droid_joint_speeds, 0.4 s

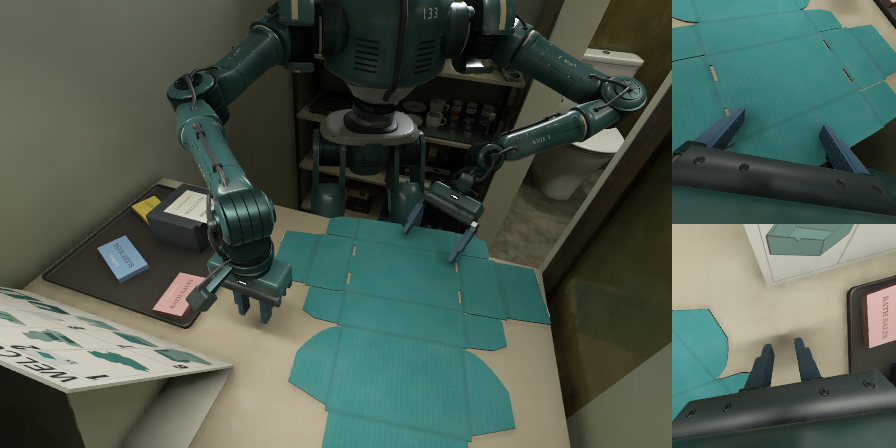R joints 75 33 -79 59 75 -89 48, 585 -287 44, -2 -6 -100, -40 -92 6, 30. L joints 69 48 -103 123 29 -40 49, 413 60 18, 44 -52 -73, -76 -65 0, 105. Torso joints 386. Base. Camera 913 -196 529, -74 8 -67, 7 100 4

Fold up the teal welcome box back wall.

[0.00, 0.00, 0.00, 0.00, 0.00, 0.00, 0.00, 0.73, 0.39, 0.03, -0.39, -0.15, 0.55, 0.52, -0.66, 0.04, 0.001, 0.000, 0.000, 0.000]
